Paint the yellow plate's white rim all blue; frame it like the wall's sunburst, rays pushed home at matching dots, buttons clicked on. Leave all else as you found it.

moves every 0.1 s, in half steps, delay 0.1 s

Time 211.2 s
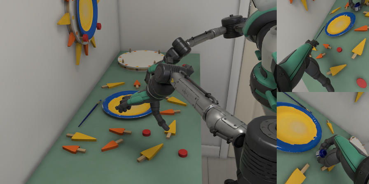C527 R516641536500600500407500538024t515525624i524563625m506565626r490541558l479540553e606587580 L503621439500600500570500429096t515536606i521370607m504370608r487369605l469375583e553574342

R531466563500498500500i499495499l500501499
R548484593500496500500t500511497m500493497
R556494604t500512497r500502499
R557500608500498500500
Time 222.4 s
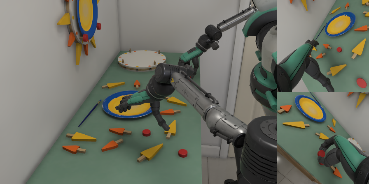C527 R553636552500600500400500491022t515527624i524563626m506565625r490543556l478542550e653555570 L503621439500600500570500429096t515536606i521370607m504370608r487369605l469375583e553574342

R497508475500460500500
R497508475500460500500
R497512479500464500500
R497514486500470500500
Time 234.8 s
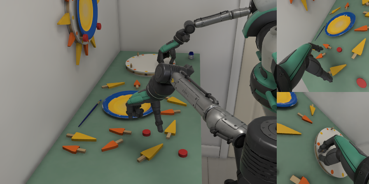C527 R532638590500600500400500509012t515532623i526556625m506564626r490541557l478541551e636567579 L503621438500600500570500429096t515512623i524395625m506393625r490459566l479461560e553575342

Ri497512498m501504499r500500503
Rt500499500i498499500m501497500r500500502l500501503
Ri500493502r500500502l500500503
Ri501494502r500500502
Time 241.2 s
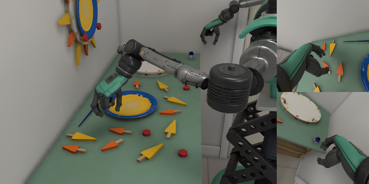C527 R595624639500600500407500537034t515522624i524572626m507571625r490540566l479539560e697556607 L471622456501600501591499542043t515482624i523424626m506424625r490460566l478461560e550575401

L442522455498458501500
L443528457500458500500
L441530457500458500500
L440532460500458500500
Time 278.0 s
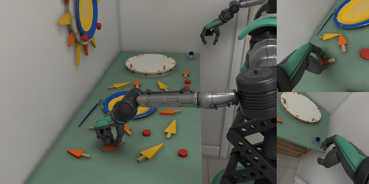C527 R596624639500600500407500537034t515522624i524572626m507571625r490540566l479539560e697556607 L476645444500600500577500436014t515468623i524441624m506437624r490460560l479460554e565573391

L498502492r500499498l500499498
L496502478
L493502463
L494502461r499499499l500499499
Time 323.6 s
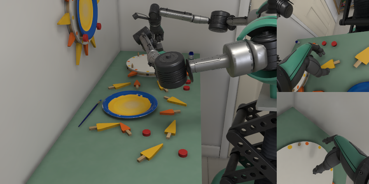C527 R517629639497598480517520596096t516488623i524604625m506606625r490540566l479539560e598588610 L526632550499600499413498450051t516486624i524420625m507420625r490460566l479461560e524589461

hold
hold
L499504498
L498526496
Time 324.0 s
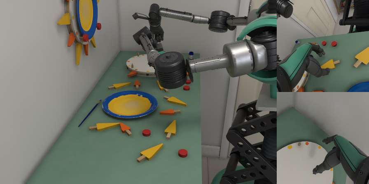C527 R517629639497598480517520596096t516488623i524604625m506606625r490540566l479539560e598588610 L526632550499600499413498450051t516486624i524420625m507420625r490460566l479461560e524589461

L496550495500502500500
L496556495
L497546499
L500536500
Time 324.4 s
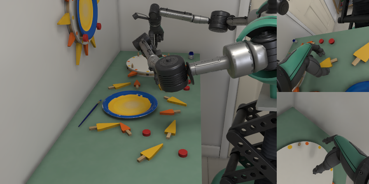C527 R517629639497598480517520597096t516488623i524604625m506606625r490540566l479539560e598588610 L525640550499600499413499451051t516486624i524420625m507420625r490460566l479461560e524592461

L502530499e502506499
L501516497
L499504498
hold
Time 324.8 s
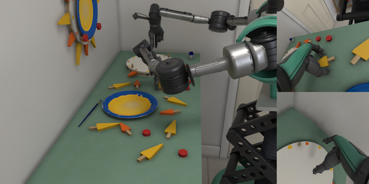C527 R517629639497598480517520597096t516488623i524604625m506606625r490540566l479539560e598588610 L526646550499600499413499451051t516486624i524420625m507420625r490460566l479461560e525594461

Li500500501
Lm499501501
hold
hold
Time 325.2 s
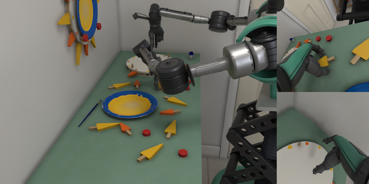C527 R517629639497598480517520597096t516488623i524604625m506606625r490540566l479539560e598588610 L525646550499600500413499451051t516486624i524420626m507420625r490460566l479461560e525594461

hold
hold
hold
hold
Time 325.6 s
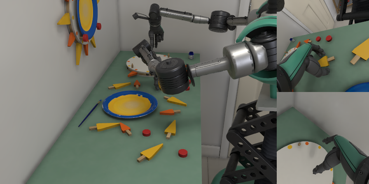C527 R517629639497598480517520597096t516488623i524604625m506606625r490540566l479539560e598588610 L526646550499600500413499451051t516486624i524421626m506420626r490460566l479461560e525594461

Lm501500499
Li500499499
hold
Lt499496500i500504499m500504500
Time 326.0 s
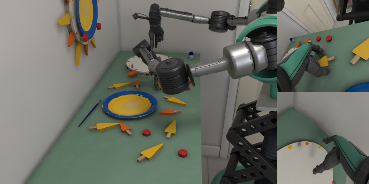C527 R517629639497598480517520597096t516488623i524604625m506606625r490540566l479539560e598588610 L525646550499600500413499451051t516486624i524420626m507421625r490460566l479461560e525594461

L500504500t499490500i500511500m499509500
Lt500488500i500512501m499511501
Lt500489500i500511501m500511501
Lt500496500i500506500m500505500
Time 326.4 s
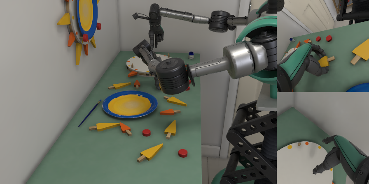C527 R517629639496598480517520597096t516488623i524604625m506606625r490540566l479539560e598588610 L526646550499600500413499451037t515479624i524425626m506428625r490460566l479461560e525594461

Lt500503500i500508499m500499499
Lt500496499i499504499m500503499r500500499
Lt501490498i499506499m500505499r500499498l500500498
Lt501485497i499507498m500507498r500500497
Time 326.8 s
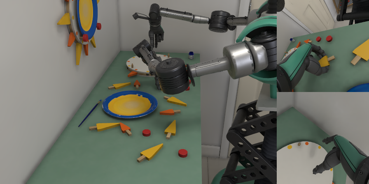C527 R517629639496598480517520596096t516488623i524604625m506606625r490540566l479539560e598588610 L526646550499600500413499451035t515479625i524429626m506429625r490460566l479461560e525594461

R499514498 L496496497500496500500t501487497i499508498m500507498r500500497l500500497
R499534498 L496480497500488500500r500500497
R501548497502498499500 L498472501500476500500r500500497l501500498
R501552497 L501472502499466503500r500500497l501499498
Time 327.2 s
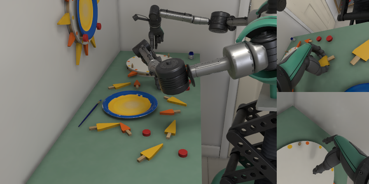C527 R516632639497598480517520596096t516488623i524604625m506606625r490540566l479539560e598590609 L525645549500600500414499448032t515477624i524429626m506431625r490460563l479461557e525594460

R502540495 L500480500499460503500
R499528489 L500484500500458500500r500500497l500500498
R499510489 L496490502502458499500e500490469
R499504494 L495492504502460499500r499499497l500500498e499488471
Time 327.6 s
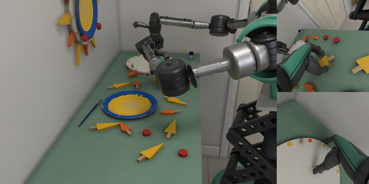C527 R517640638497598481516519597096t516488623i524604625m506606625r490540566l479539560e599594609 L525640550499600499430498428032t515477624i524430625m507431625r491460560l479460554e525592454

L495492507500460500500
L493494508500458500500
Ri500502499 L489494510500458500500r500499499l500499498
L488496512500458500500
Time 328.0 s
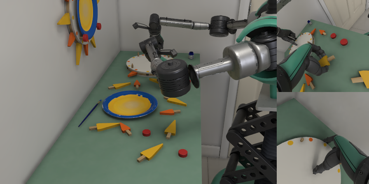C527 R516641637497598481516519597096t516488623i524605625m506606625r490540566l479539560e599594608 L524639551499600499454498411032t515477624i524430625m507431625r490459557l479460553e524590449

L486496513500458500500
L486498513500458500500r500499499
Ri500503499 L487498511500460500500
L488498512501460502500
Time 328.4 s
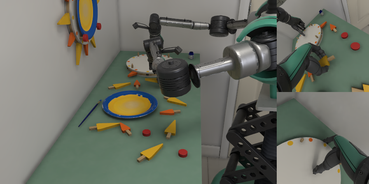C527 R516641637497598481516519597096t516488623i524604625m506606625r490540566l479539560e599594608 L521639553500600498481498402032t515477624i524430625m507431625r490458556l478459551e524589447

Ri500504499 L488498512501458502500e499490503
Ri500501500 L488498512500458500500e498490505
Ri500499500 L488500512500458500500e497494508
L488500512500458500500e497500512
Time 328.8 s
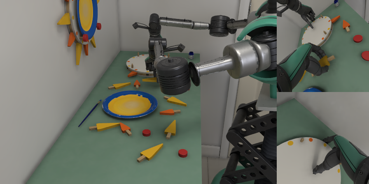C527 R516641637497598481516519597096t516488623i524607624m506606625r490540566l479539560e599594608 L519638556500600499510499400032t515477624i524430625m507431625r490458556l478459551e524587448

L488498512500458500500e498500514
L488498512500458500500
Ri500503499 L488500512500458500500
Ri500504499 L487500511500458500500
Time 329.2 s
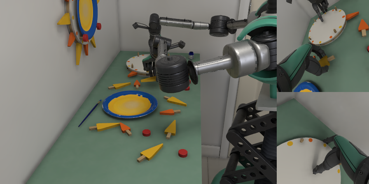C527 R516641637497598481516519597096t516488623i523603625m506606625r490540566l479539560e599594608 L516638559500600499538498408032t515477624i524430625m507431625r490458556l478459551e524587451

Ri500504498 L487498511500458500500
Ri500502499 L488500512500458500500
L488500512500460500500
L488498512500460500500
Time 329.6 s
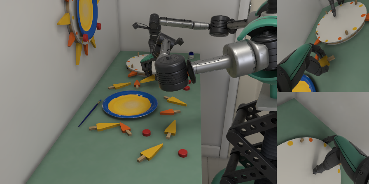C527 R516641637497598481516519597096t516488623i524606624m506606625r490540566l479539560e599594608 L514638561501600499563498422032t515477624i524430625m507431625r490458556l478459551e524589456

L487498511500458500500e501498538
L488498512501458502500i499506499m499507498r499499500l500499500e501496542
L488500512499458503500
L488500512500458500500
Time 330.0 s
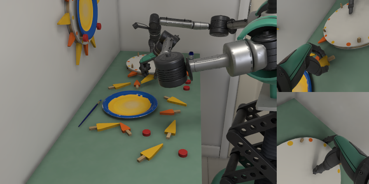C527 R516641637497598481516519597096t516488623i524606624m506606625r490540566l479539560e599594608 L511638563501600500583499444032t515477624i524429625m506431625r490458556l478459551e524589463

L488498512500458500500
L489500510500460500500
L490502512498460501500
L492504511500458500500
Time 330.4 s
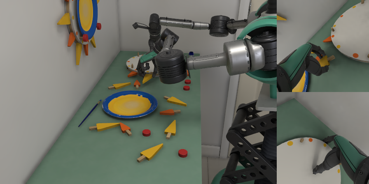C527 R516641637497598481516519597096t516488623i524606624m506606625r490540566l479539560e599594608 L509638566501600500595499470032t515477624i524429626m506431625r489457556l478458551e525590472

L493506512500462500500e512500548
L493510512500466500500
L493518517498478501500
L497530521
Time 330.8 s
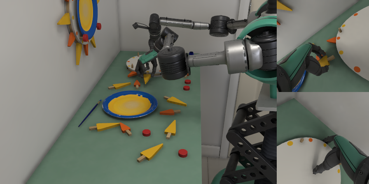C527 R516641637497598481516519597096t516488623i524606624m506606625r490540566l479539560e599594608 L507640568502600500600498496032t515477624i524429626m506431625r489457556l478458551e527590481

L499526516
L501514506
hold
hold
